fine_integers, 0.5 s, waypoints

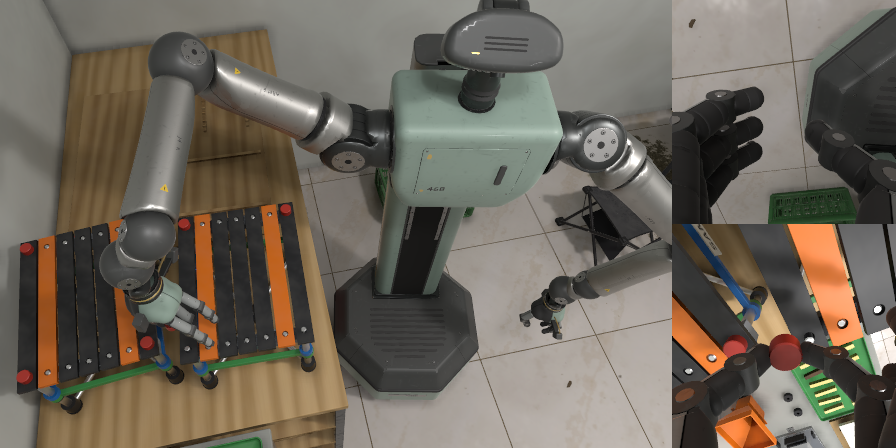R 402 -566 1130, 0 0 -100, 16 99 0, 16, tips 0 -17 144, 23 78 145, 0 17 146, -23 82 144. L 154 354 534, 0 0 -100, 0 -100 0, 30, tips 0 25 145, 23 -23 146, 0 -23 146, -23 -23 146. Base. Camera 769 -253 2050, -54 -1 -84, -1 100 0
40245,-56622,112988,-2524,-31287,-8,1561,0,-1659,14362,2303,7757,14475,0,1672,14558,-2303,8217,14371,15355,35430,53440,31406,12,60,3010,0,2475,14482,2303,-2305,14629,0,-2305,14629,-2303,-2305,14629,0,0,0

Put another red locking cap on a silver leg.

43034,-54610,110155,-5256,-30878,-110,91,0,849,13158,2303,7733,14485,0,-2322,12062,-2303,8183,14389,15414,35454,53405,31397,13,74,3002,0,2435,14418,2303,-2315,14623,0,-2315,14623,-2303,-2315,14624,1,0,0
